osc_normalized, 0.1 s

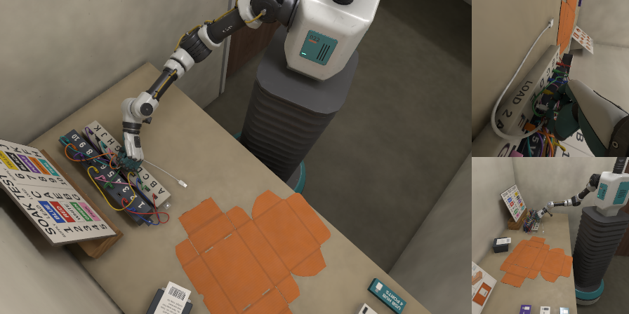R 525 -472 883, 75 -35 -56, 40 92 -4, 0, tips 17 38 106, 20 52 108, 7 44 66, -10 42 59, -22 40 53. Base. Camera 821 -30 2041, -41 -7 -91, -39 91 11

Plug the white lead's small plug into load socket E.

[0.005, 0.003, -0.002, 0.000, 0.000, 0.000, 0.99, 0.000, 0.000, 0.000, 0.000, 0.000, 0.000, 0.000, 0.000, 0.000, 0.001, -0.003, 0.008, -0.002, 0.000, 0.006, 0.000, 0.000, 0.000]
